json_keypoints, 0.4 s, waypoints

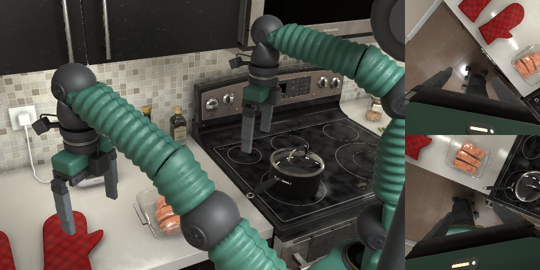R 392 -224 359, -1 0 -100, 0 -100 0, 110. L 574 170 329, 0 0 -100, 0 -100 0, 110. Base. Camera 93 621 855, 41 -77 -49, -87 -49 3
{"right": {"points": [392.3, -223.3, 478.7, 391.7, -158.6, 358.5, 391.7, -288.6, 358.8]}, "left": {"points": [574.2, 170.6, 449.3, 573.8, 105.2, 329.5, 573.8, 235.2, 329.1]}, "base": [0.0, 0.0, 0.000]}

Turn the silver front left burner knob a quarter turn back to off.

{"right": {"points": [390.1, -224.8, 479.4, 389.8, -159.7, 359.4, 389.9, -289.7, 359.4]}, "left": {"points": [572.4, 169.2, 450.7, 572.1, 104.2, 330.7, 572.1, 234.2, 330.7]}, "base": [3.2, 1.0, 0.037]}
